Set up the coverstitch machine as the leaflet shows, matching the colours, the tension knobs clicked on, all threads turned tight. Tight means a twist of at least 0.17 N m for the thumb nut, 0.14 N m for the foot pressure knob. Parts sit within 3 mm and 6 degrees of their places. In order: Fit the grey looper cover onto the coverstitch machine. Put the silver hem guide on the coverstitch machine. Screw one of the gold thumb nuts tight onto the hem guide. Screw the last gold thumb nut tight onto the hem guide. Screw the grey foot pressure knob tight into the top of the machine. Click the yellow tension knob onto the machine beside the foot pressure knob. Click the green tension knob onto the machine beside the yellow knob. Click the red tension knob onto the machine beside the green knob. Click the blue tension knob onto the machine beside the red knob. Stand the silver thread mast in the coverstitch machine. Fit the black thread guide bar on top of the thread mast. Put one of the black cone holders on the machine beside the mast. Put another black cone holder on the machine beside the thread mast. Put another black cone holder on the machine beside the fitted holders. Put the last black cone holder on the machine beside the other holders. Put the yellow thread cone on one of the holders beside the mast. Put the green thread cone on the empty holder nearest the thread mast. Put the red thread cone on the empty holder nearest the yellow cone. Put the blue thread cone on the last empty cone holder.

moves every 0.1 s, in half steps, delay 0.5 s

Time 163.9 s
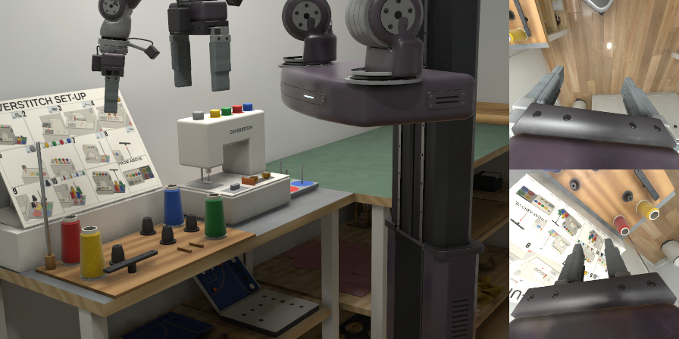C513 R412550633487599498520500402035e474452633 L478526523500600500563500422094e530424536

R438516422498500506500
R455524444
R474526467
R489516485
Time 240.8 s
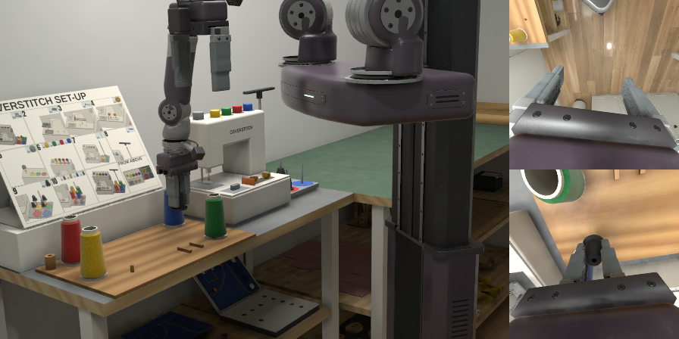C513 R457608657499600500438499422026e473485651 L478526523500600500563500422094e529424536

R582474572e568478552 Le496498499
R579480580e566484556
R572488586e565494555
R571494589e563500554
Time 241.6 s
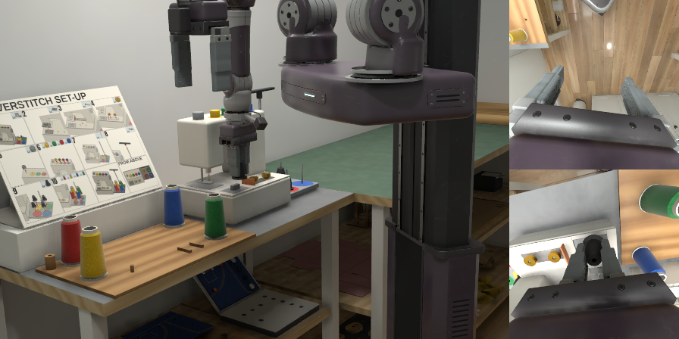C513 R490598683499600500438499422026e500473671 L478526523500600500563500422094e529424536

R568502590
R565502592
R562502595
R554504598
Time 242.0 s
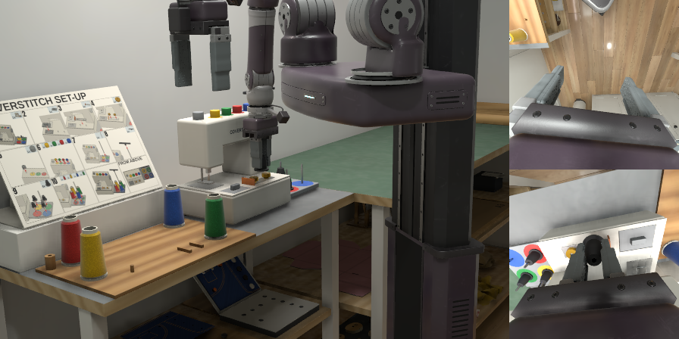C513 R504598702499600500438499422026e513475681 L478525523500600500563500422094e530424536

R549504602
R544504603
R540506603
R536514602
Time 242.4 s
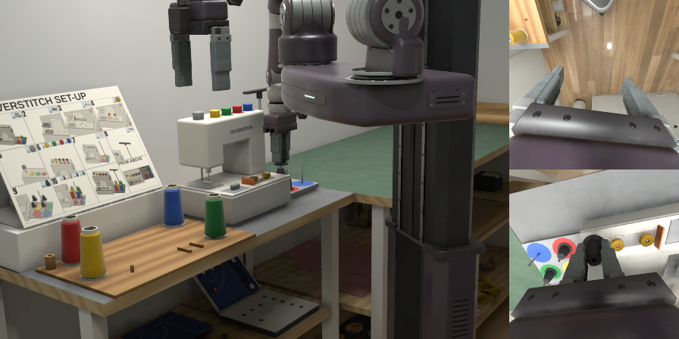C513 R518599721499600500438499422026e522479690 L478525524500600500563500422094e530424536

R531520591
R524526565
R513526537
R507516516
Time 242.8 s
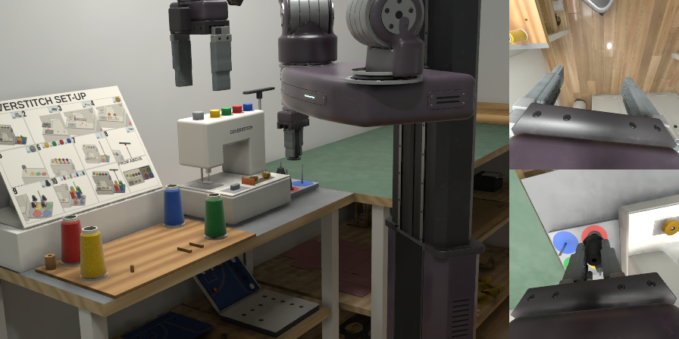C513 R527600742499600500438499422026e528489699 L478525524500600500563500422094e530424536

R503504503501500498500
hold
hold
R500500500
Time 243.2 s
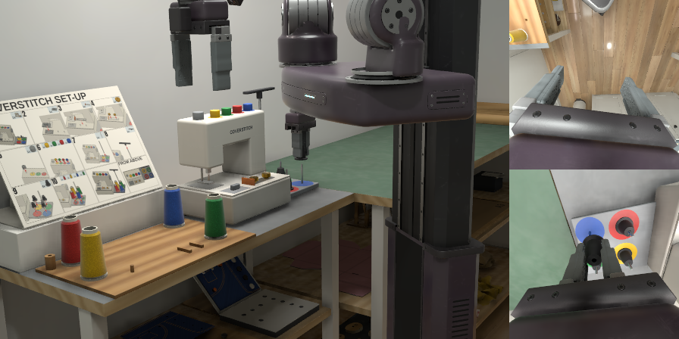C513 R532606757499600500438499422026e531502705 L478525524500600500563500422094e530424536

R499504502
R499506502
R498508499
R499510497
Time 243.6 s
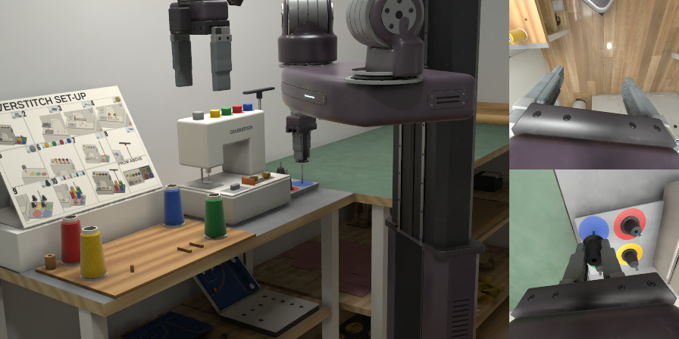C513 R532606757500600500438500422026e531503705 L478525523500600500563500422094e530424536

R501508498
R501508498
hold
hold
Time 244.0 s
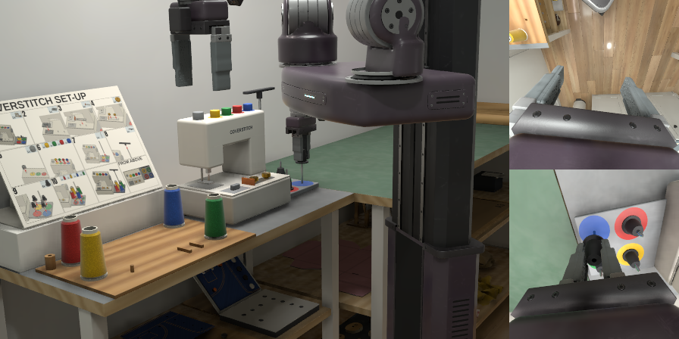C513 R532608758500600500438500422026e531505705 L478525524500600500563500422094e530424536

hold
R501500498
R501510498
R501522498
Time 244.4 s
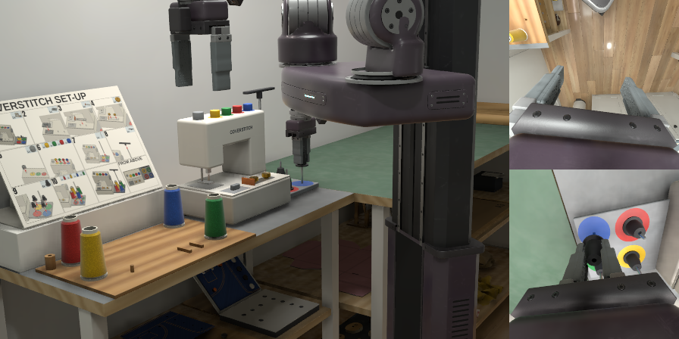C513 R532610758500600500438500422026e531507706 L478525524500600500563500422094e530424536

R499534497
R498540499502500501500
R501542498
R500538500
R501530498
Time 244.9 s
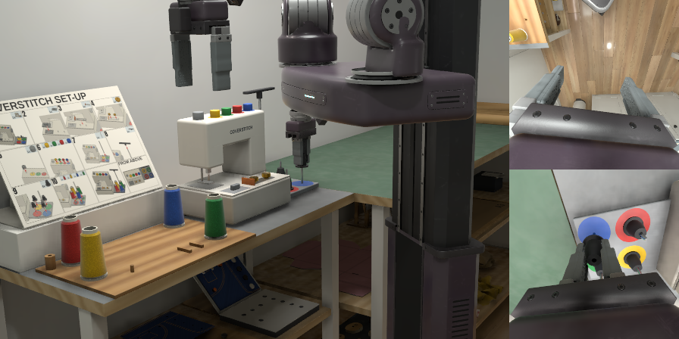C513 R532612758500600500438500422026e531509706 L478525523500600500563500422094e530424536

R499518497
hold
R501500498
hold
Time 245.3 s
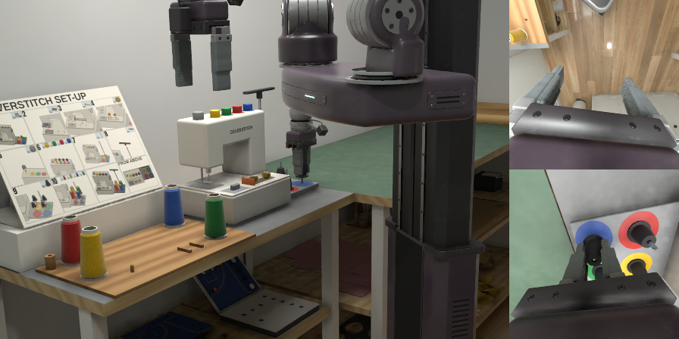C513 R532620758499600500438500422026e531518705 L478525524500600500563500422094e530424536

hold
R499500497500500500512
hold
hold
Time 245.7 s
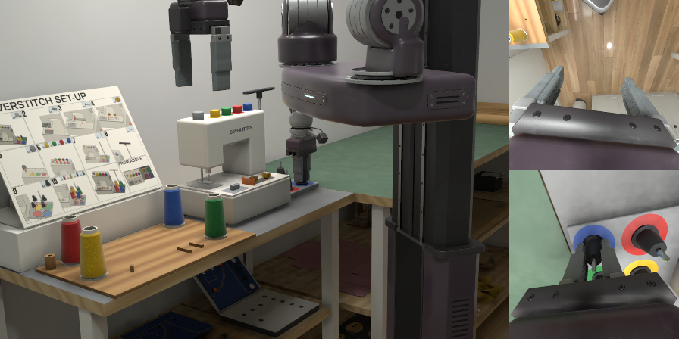C513 R532624758500600500438500422026e531521705 L478525523500600500563500422094e530424536

hold
hold
R501498498
hold
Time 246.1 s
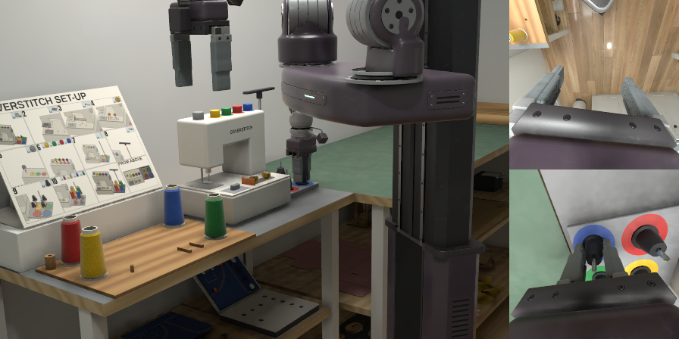C513 R532624758499600500438500422038e531521705 L478525524500600500563500422094e530424536

hold
hold
R501470498
R501442498
R500426496
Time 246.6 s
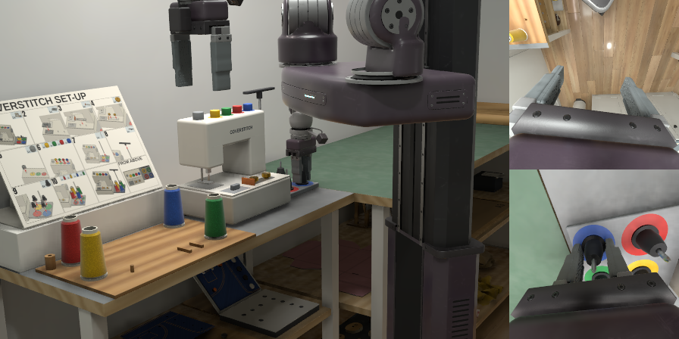C513 R532624758499600500438500422038e531521705 L478525524500600500563500422094e530424536

R497424486
R490434464
R481450437499500502520
R471466414
R464476398
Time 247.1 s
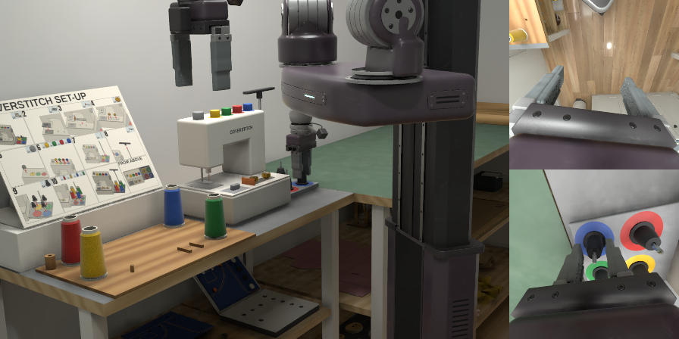C513 R532617758500600501438500422038e531511706 L478525524500600500563500422094e530424536

R463482391
R461486389498498499500
R456488391
R450490395496500499500
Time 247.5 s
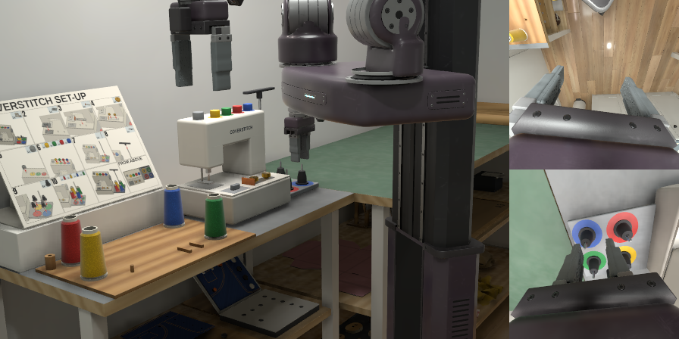C513 R529605749499600501438500422058e529493701 L478525524500600500563500422094e530424536

R442492400e458472458
R439492404e456480453
R434492404e451480455 Le496498499
R433494406
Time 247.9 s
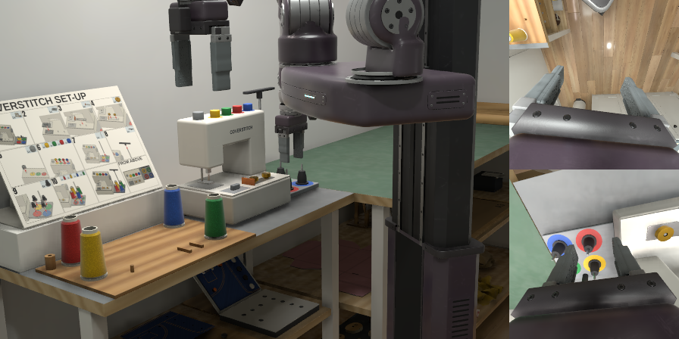C513 R521601727499600501438501421058e523482692 L478525523500600500563500422094e530424536

R433494406
R433492406
R433492408
R435494408
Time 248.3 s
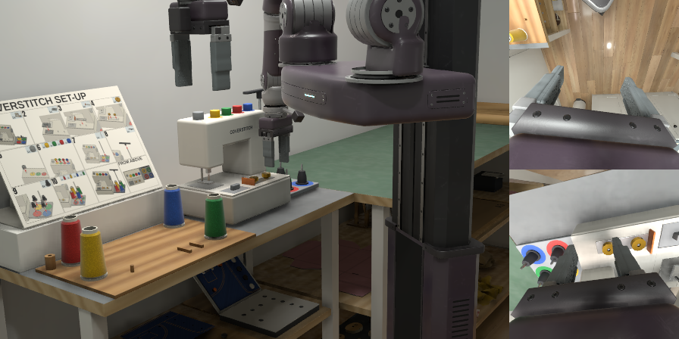C513 R509600707501600501438501422058e513476683 L478525524500600500563500422094e529424536

R433494408
R433494408
R433494408
R432494410
